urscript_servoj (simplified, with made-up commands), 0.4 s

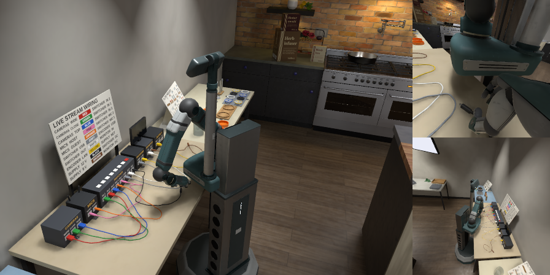R joints -94 34 119 72 -134, 77 259 913, 45 -24 -86, -52 -86 -3, 15, tips 17 26 106, 18 68 108, 6 43 74. Torso joints 647. Base. Camera -1133 1162 2043, 65 -59 -48, -66 -75 3
servoj([-1.6382, 0.6004, 2.0820, 1.2491, -2.3416])
rq_move(216)
set_thumb([0.017, 0.026, 0.106])
set_index([0.018, 0.068, 0.108])
set_middle([0.006, 0.043, 0.074])
set_torso([0.647])
set_base([0.000, 0.000, 0.0000])

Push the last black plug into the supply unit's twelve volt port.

servoj([-1.6369, 0.6163, 2.0850, 1.2293, -2.4035])
set_thumb([0.017, 0.026, 0.107])
set_base([0.000, 0.000, -0.0004])
